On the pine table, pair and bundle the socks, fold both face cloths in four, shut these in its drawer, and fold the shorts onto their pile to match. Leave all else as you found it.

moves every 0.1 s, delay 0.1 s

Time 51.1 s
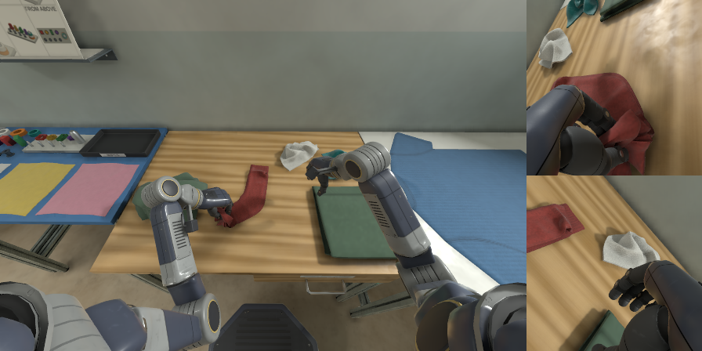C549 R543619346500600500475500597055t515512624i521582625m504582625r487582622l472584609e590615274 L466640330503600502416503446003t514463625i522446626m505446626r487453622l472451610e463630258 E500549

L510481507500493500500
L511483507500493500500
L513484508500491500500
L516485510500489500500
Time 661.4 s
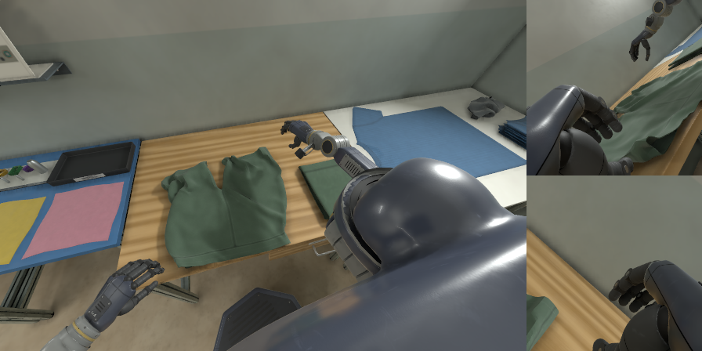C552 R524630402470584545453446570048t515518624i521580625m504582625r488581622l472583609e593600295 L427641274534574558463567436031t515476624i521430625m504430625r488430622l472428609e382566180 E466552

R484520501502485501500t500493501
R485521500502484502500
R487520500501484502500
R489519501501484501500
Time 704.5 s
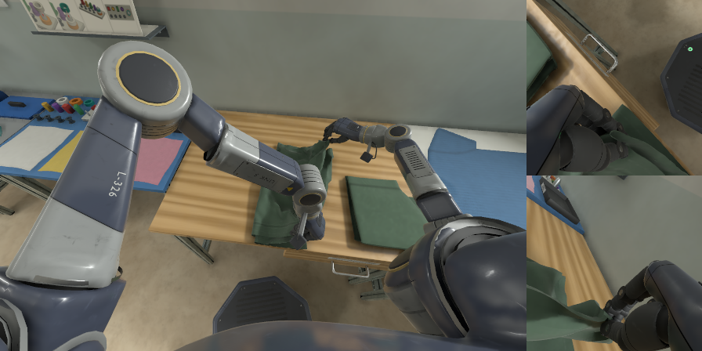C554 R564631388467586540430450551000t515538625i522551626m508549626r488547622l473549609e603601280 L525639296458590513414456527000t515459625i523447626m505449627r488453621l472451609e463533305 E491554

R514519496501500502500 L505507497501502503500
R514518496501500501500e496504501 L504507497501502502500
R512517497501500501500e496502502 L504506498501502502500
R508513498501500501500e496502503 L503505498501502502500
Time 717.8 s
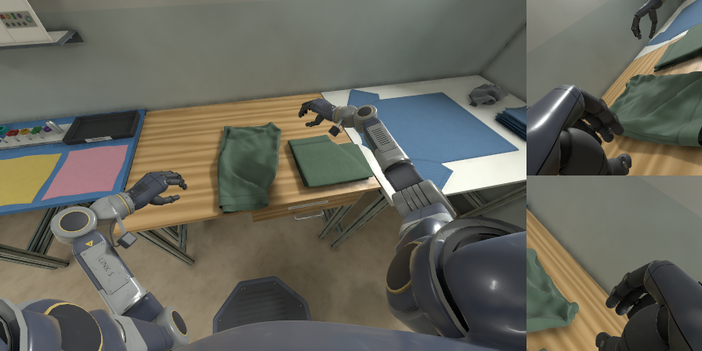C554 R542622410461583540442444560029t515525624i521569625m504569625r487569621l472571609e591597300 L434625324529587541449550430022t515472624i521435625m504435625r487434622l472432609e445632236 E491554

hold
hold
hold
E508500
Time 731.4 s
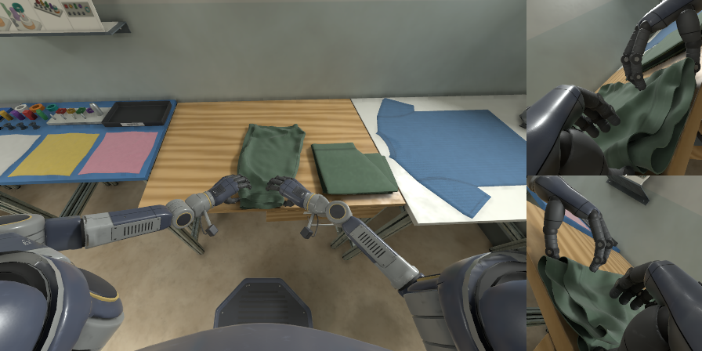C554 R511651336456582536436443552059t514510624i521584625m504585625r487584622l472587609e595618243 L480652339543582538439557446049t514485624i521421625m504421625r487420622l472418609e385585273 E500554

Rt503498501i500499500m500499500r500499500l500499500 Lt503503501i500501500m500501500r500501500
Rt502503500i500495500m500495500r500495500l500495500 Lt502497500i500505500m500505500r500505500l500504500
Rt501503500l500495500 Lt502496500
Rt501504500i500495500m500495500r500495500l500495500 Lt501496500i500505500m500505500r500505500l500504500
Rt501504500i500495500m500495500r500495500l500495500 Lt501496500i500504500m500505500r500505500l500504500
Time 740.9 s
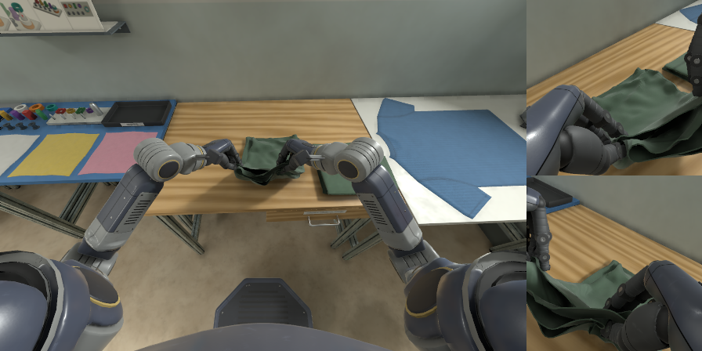C554 R514608337459591503475486596001t513537625i523551625m505553628r487547622l473549609e589616272 L479610339541591504478514403000t514459624i523446627m501451627r487453622l472451610e403611268 E500554

R501497499
hold
hold
hold
R502499503500500499500 L499499503499500500500
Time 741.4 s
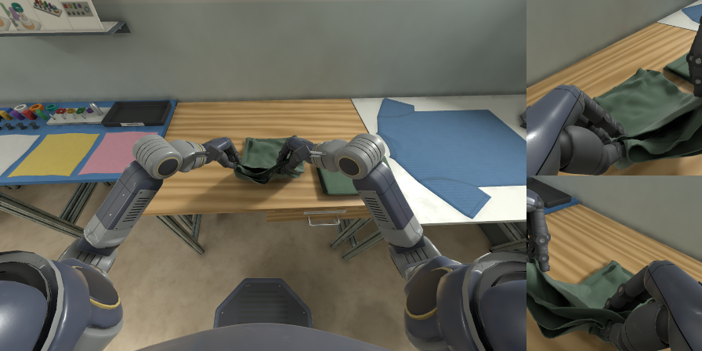C554 R514608337458591502475486596001t513537625i523551625m505553628r487547622l473549609e589616273 L479609339541591504479514403000t514459624i523446627m501451627r487453622l472451610e402611269 E500554

R502499508499501499500 L499498508499499500500
R502498515497502499500 L499498515498498501500
R502498519496503499500e504486520 L498497520497497501500
R502498522496504500500e503485520 L498497523496496500500
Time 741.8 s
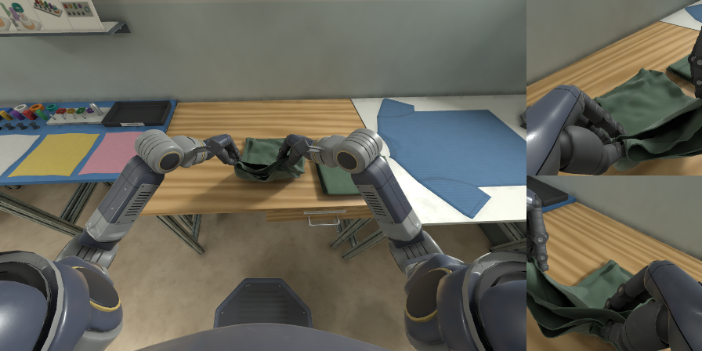C554 R514607342459591500477489597001t513537625i523551625m505553628r487547622l473549609e590612279 L479609344541591502481511402000t514458624i523446627m501451627r487453622l472451610e403608275 E500554

R502497523497504500500 L498497523496496500500
R502498524497504499500 L498497523496496501500
R502498524496504499500 L497497524497496501500t506465481e501484520
R502499524496504499500 L497499525497496500500
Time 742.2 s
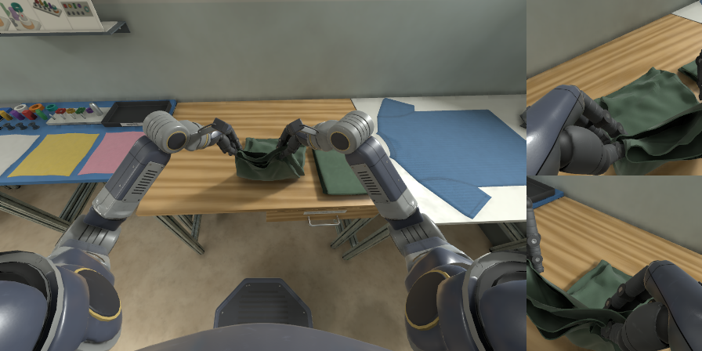C554 R514607351459591498482494598000t513537625i523551625m505553628r487547622l473549609e589608285 L479608352541591499486505401000t514458624i523446627m501451627r487453622l472451610e404604282 E500554

R502500524496504499500 L498499525496496500500
R502500524495503499500 L498499524495497501500
R503500523495503500500 L498500524496497501500
R503501523496503500500 L498501524496496500500
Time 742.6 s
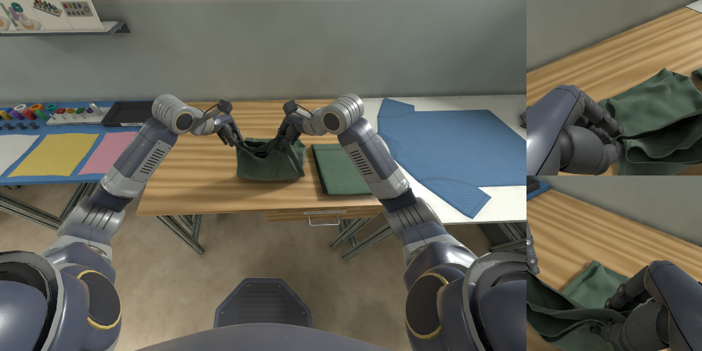C554 R513607361459591493488502599000t513537625i523551625m505553628r487547622l473549609e587602293 L479608363541591494492498400000t514458624i523446627m501451627r487453622l472451610e406598289 E500554

R502501521496503499500 L498501522496496500500
R502501516497503499500 L497500517
R502500511 L498499511499499500500
R503499505500501499500 L498499505
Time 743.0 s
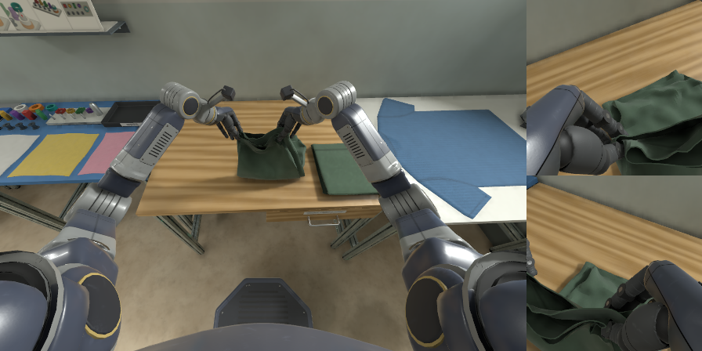C554 R513608370458590489492508599000t513537625i523551625m505553628r487547622l473549609e583598298 L478609372542590491496492400000t514458624i523446627m501450627r487453622l472451610e409594295 E500554

hold
hold
hold
hold
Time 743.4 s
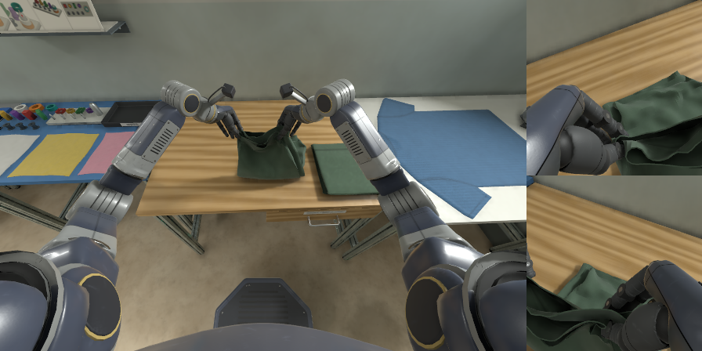C554 R513608371458590490493508599000t513537625i523551625m505553628r487547622l473549609e583598299 L479609373542590490496491400000t514458624i523446627m501450627r487453622l472451610e410594296 E500554

hold
R503500498 L498499499 B501500500
R503500496e504497500 L498498497 B503500500
R503499494 L498499495e496497500 B506500500
R503499493 L499499493 B507500500
R503500491 L499499492 B508501500
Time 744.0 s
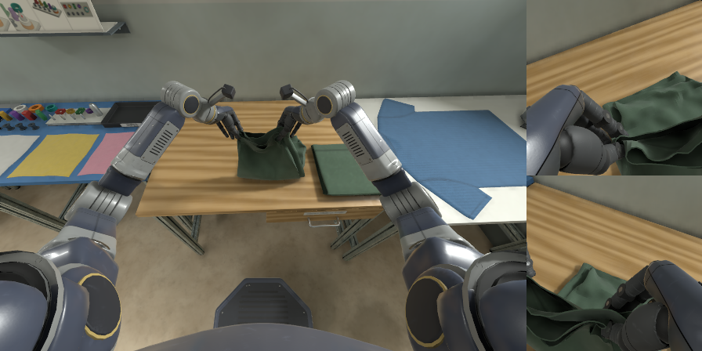C554 R513608370458590490493508599000t513537625i523551625m505553628r487547622l473549609e584598299 L479609372543590491497491400000t514458624i523446627m501450627r487453622l472451610e409594296 E500554

R504499489 L499499490500500501500 B510501500
R503499487 L498499488 B512500500
R503500486 L499499487 B513500500
R504500485 L500499486 B513501501
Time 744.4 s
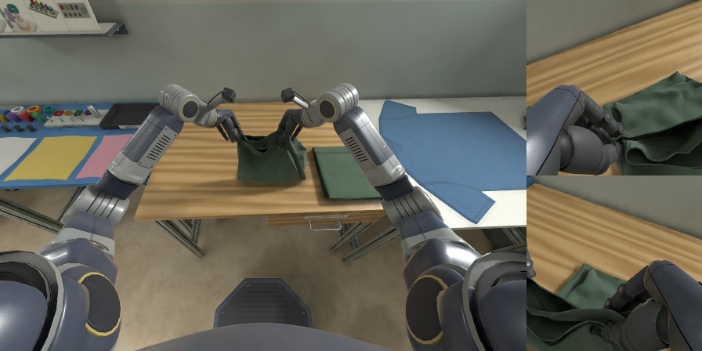C554 R514608366458590490494508599000t513537625i523551625m505553628r487547622l473549609e586600296 L479609368542590491497491400000t514458624i523446627m501450627r487453622l472451610e408595294 E500554

R504500484 L500499485 B514501501
R503499483 L498499484 B515501500
R504499483 L499499484 B516501500
R504500484499500499500 L500499484 B516501500
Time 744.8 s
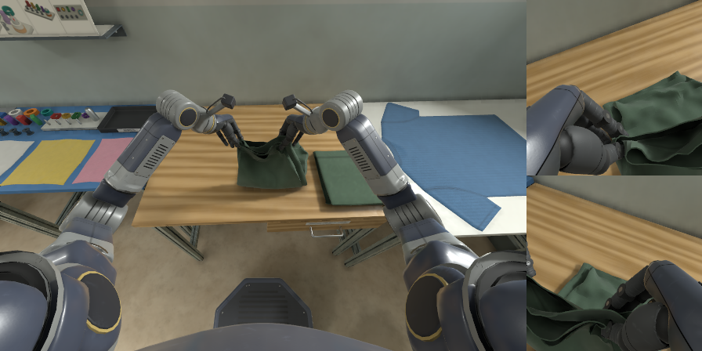C554 R514608359458590490494508599000t513537625i523551625m505553628r487547622l473549609e587602293 L479609361542590491497491400000t514458624i523446627m501450627r487453622l472451610e407598291 E500554

R504500484 L499500484 B516500500
R504500483e506502492 L499499483e495501493 B515500500
R504499482 L500499483e495500494 B515501500
R504499483 L500499484 B514501500
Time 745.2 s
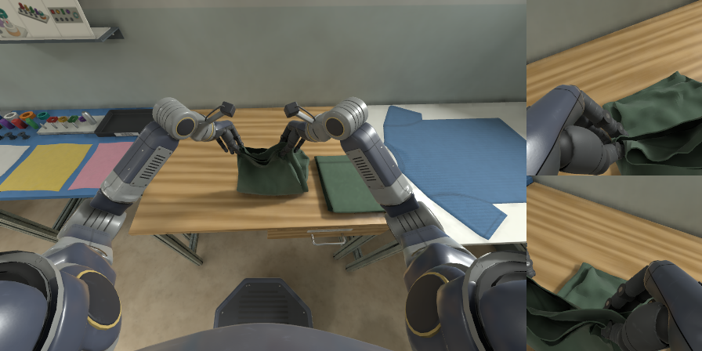C554 R515608351458590490494509599000t513537625i523551625m505553628r487547622l473549609e588605289 L480609353542590491497491400000t514458624i523446627m501450627r487453622l472451610e405600287 E500554

R503500485 L499499486500501501500 B514501501
R503500486 L499499487 B513501501
R503500487 L499500488 B512500500
R503499488 L499500489 B510500500
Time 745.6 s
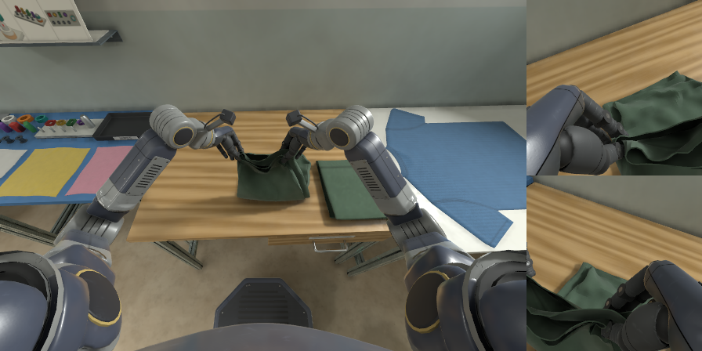C554 R515608345458590490494508599000t513537625i523551625m505553628r487547622l473549609e589607286 L481609348542590491496491400000t514458624i523446627m501450627r487453622l472451610e404602285 E500554

R504499489 L500499490 B509500500
R503499491 L499499491 B507500500
R502499493 L498499494 B506501500
R502500495 L498499496 B504501500
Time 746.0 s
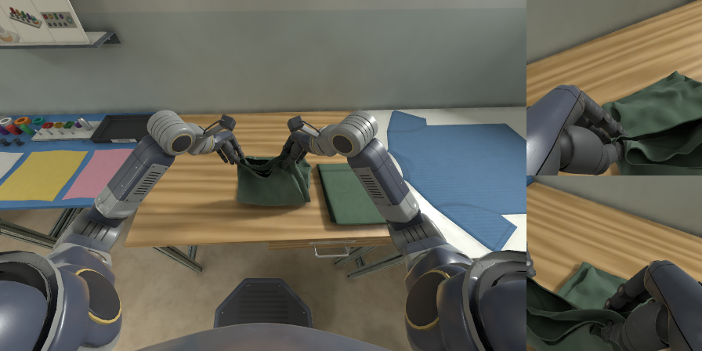C554 R516608341458590490494509599000t513537625i523551625m505553628r487547622l473549609e589609284 L481609343542590491496491400000t514458624i523446627m501450627r487453622l472451610e404603283 E500554

R502500497
L498499498
hold
hold
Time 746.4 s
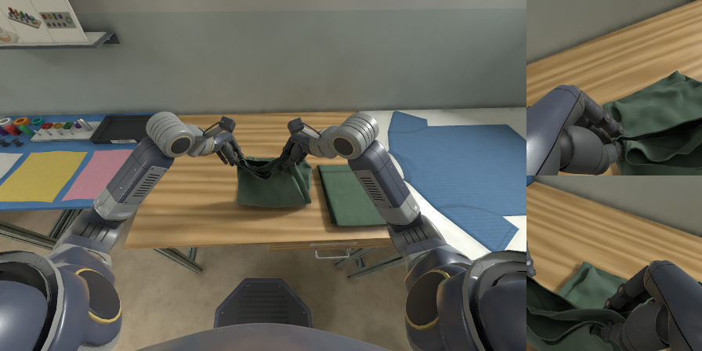C554 R516608340458590490494509599000t513537625i523551625m505553628r487547622l473549609e589609283 L481609342542590490496491400000t514458624i523446627m501450627r487453622l472451610e404604282 E500554

hold
hold
R500499499500500500500 L500499499500500500500
R500499500 L500499500
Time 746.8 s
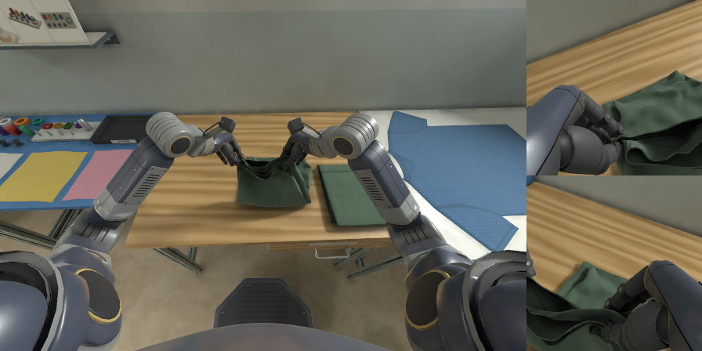C554 R516608340458590490494509599000t513537625i523551625m505553628r487547622l473549609e589609283 L481609342542590490496491400000t514458624i523446627m501450627r487453622l472451610e404604282 E500554

R501500504499500499500 L499500503499500500500
R501502509498501499500 L499502508498499501500
R501503514497502499500 L499503513497498501500
R501504518496502499500 L498504516497498501500
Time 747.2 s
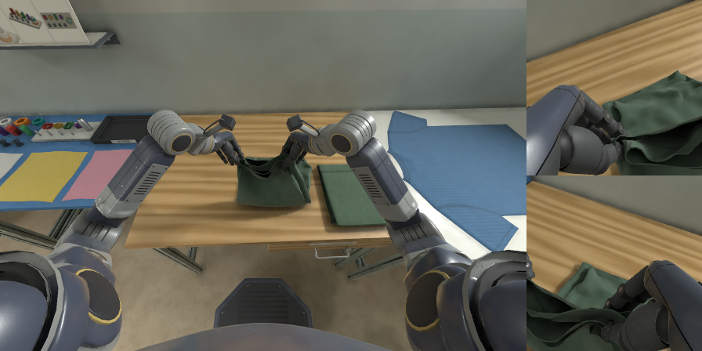C554 R515608342458590489495510599000t513537625i523551625m505553628r487547622l473549609e588609285 L481610344542590489498489401000t514458624i523446627m501450627r487453622l472451610e405603284 E500554

R500505520496502499500 L498505517496498501500
R501506520496502499500 L498506518496497501500
R501507519496502499500 L498507517496497501500
R501507519496502499500 L498507517496498501500
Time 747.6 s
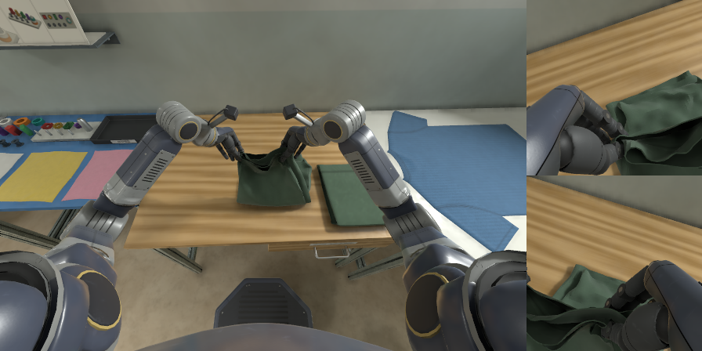C554 R515611352458589484500518598000t513537625i523551625m505553628r487547622l473549609e586605291 L481613352542589485502482402000t513458624i523446627m501450627r487453622l472451610e407600289 E500554

R502507519496502498500 L498507517497498501500
R502508519496502498500e497489512 L498508517497497501500
R501508518496503499500 L498509517496497501500
R502509518496503499500 L498509516496497500500
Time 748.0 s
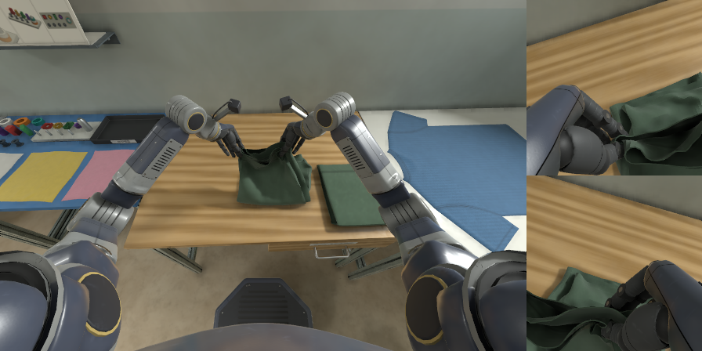C554 R515615359458589480503523597000t512537625i523551625m505553628r487547622l473549609e584602294 L480616359542589481506477403000t513458624i523446627m501450627r487453622l472451610e409599292 E500554

R502510518496502499500 L499510516496498500500e505493510
R502511517496502499500 L499511516496498501500e505492510
R502512517496502500500 L499512516497498501500e507494509
R502513517496502500500 L498513515497497501500
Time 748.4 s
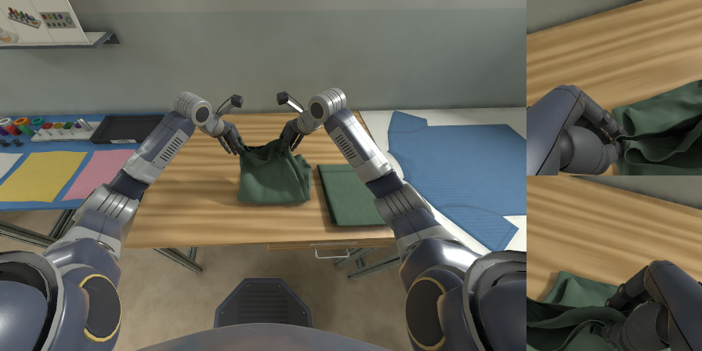C554 R515620368458587475507531595000t512537625i523551625m505553628r487547622l473549609e580599299 L480622366543587476510469405000t513458624i523446627m501450627r487453622l472451610e413596297 E500554

R502514516497502499500 L498513515496497501500
R502513516497502499500 L499513515496498500500
R502514515496503499500 L499514514497498500500
R502515514496503499500 L498515513497498501500
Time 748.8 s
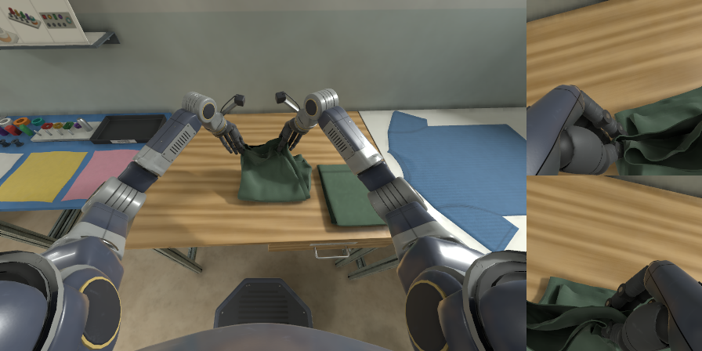C554 R515626374457586472510536593000t512537625i523551625m505553628r487547622l473549609e577597302 L480627372544585472513464408000t513458624i523446627m501450627r487453622l472451610e416595299 E500554

R502515513496502499500 L498515513496498501500
R502515513496502500500 L499515512496498500500m504513492
R502515512497502500500 L499515511497498500500
R502513510497501499500 L499513509498498501500
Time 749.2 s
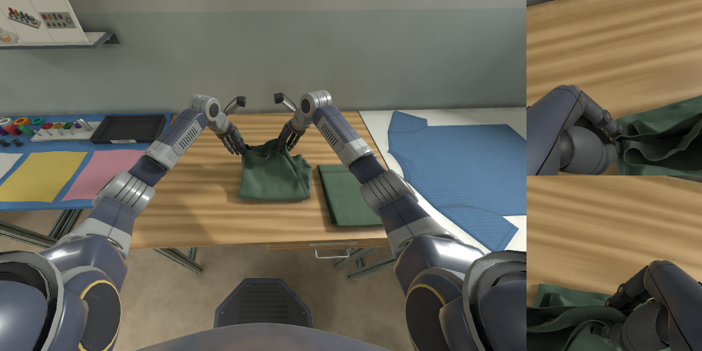C554 R514633380456583467514543589000t512537625i523551625m505553628r487547622l473549609e572595305 L480634378545583468516458411000t513458624i523446627m501450627r487453622l472451610e421594302 E500554

R502509507498501499500 L499510507498498501500
R502506503 L498506504
R502502501
L499499500
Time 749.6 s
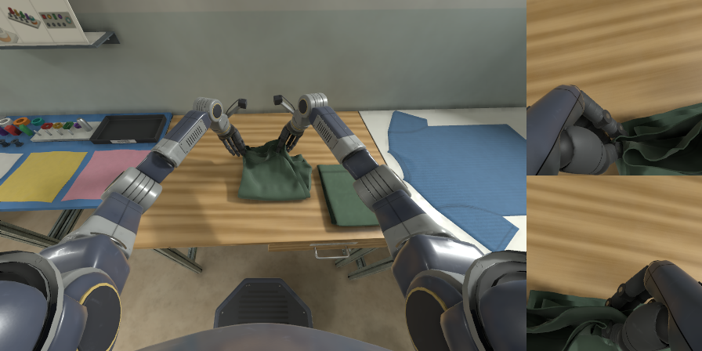C555 R515638383455582465516546588000t512537625i523551625m505553628r487547622l473549609e569593307 L480639380546582466518454413000t513458624i523446627m502450627r487453622l472451610e424593304 E500554

hold
hold
R502501501499500500500 L499501501500500500500
R502504502498499500500 L499503502499500500500
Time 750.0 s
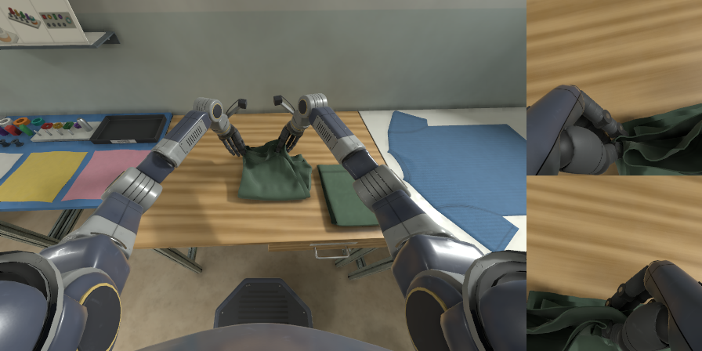C554 R515638383455582465516546588000t512537625i523551625m505553628r487547622l473549609e569593307 L480639381546582466518454413000t513458624i523446627m502450627r487453622l472451610e425593304 E500554

R502507504498499500500 L498506504498501501500
R502509505497499499500 L498508506497501501500
R503510506496499499500 L499510507496501500500
R503509506497500500500 L498509506497500500500
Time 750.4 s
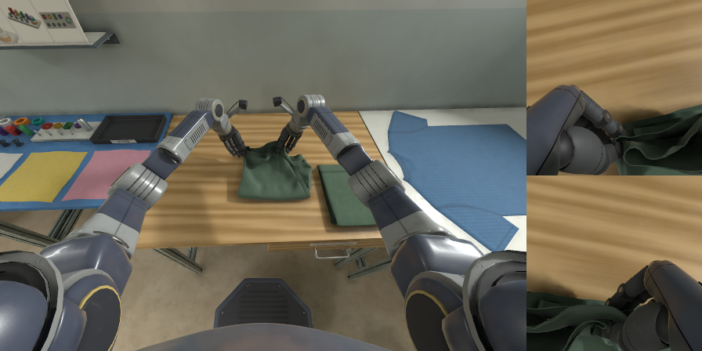C554 R514642385456581461515550585000t512537625i523551625m505553628r487547622l473549609e565591309 L480643382545581462518450415000t513457624i523446627m502450627r487453622l472451610e428592306 E500554

R503507504498500500500 L498506504498500501500
R502504501 L498504502499500501500
R502501500499499499500 L498501501
L498499500500500500500
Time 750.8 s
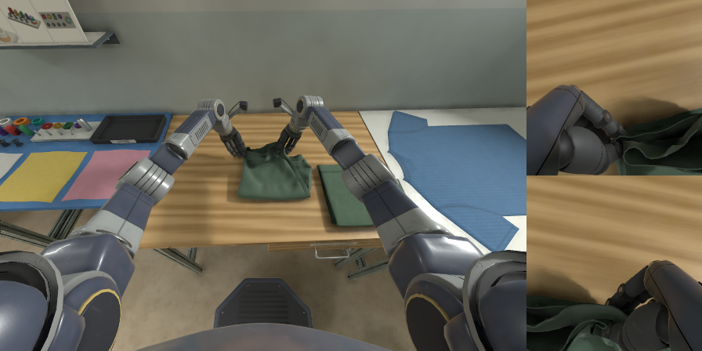C555 R514645387455579458515553583000t512537625i523551625m505553628r487547622l473549609e561588311 L480646384546579459518447417000t513457624i523446627m502450627r487453622l472451610e432590308 E500554

hold
R503499499501500500500
hold
hold
